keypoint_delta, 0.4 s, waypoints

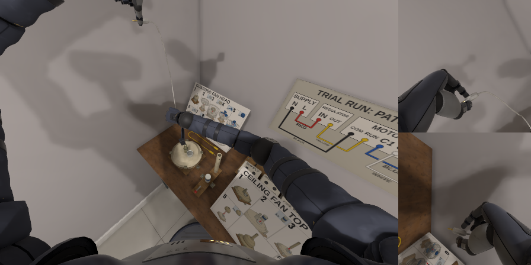R -124 525 550, 14 65 75, -98 -2 20, 9, tips 15 29 124, 15 63 126, 6 44 74, -10 40 66, -22 39 59. L -184 84 529, -17 92 36, 33 40 -86, 0, tips 16 -37 124, 16 -58 127, 7 -45 63, -10 -43 55, -22 -42 51. Base. Head 0 50. Camera 735, 0 77 64, 100 0 0

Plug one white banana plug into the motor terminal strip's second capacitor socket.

R500500500492500502509500498t500505500i501491500m500499500r500500500l500500500 L500500500499498504502502496t502483494i503519493m500500500r500500500l500500500 B500500500 E500500
